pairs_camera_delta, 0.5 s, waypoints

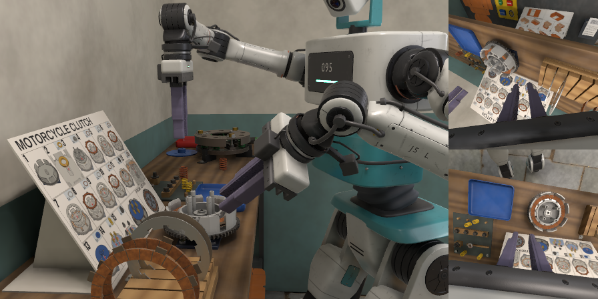R -103 -41 992, 2 98 20, -11 20 -97, 26. L 7 84 725, -59 54 59, -3 72 -69, 20. Base. Camera 1196, -2 -98 -20

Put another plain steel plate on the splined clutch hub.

R: position x=+0 y=+0 z=+0 | L: position x=-15 y=+1 z=-47 rotation rx=-32.9 ry=+0.4 rz=+8.5 | base forward=+0 left=+0 turn_left=+0.0
